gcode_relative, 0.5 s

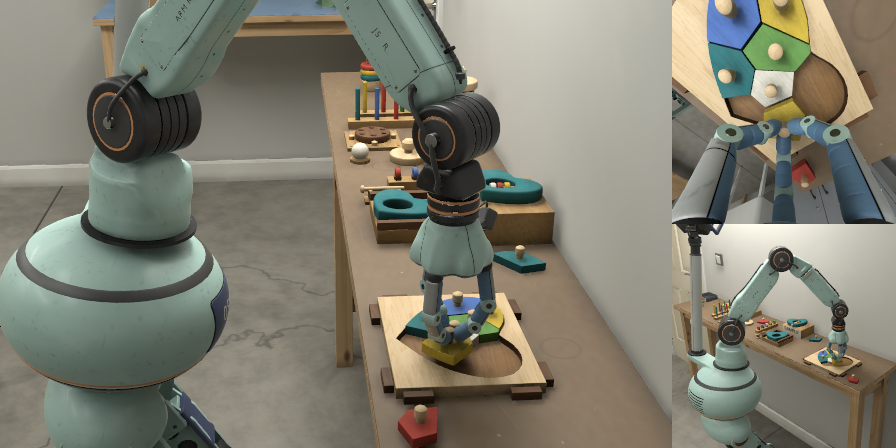R 356 -303 51, 0 0 -100, 37 -93 1, 7, tips 0 -12 144, 11 6 144, -9 5 144. Base. Camera 163 -1259 613, 6 92 -40, 100 -7 -1

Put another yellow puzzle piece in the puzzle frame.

G91 G1 X0.9 Y0.9 Z-6.3 A0.0 B0.0 C0.0 S14.2
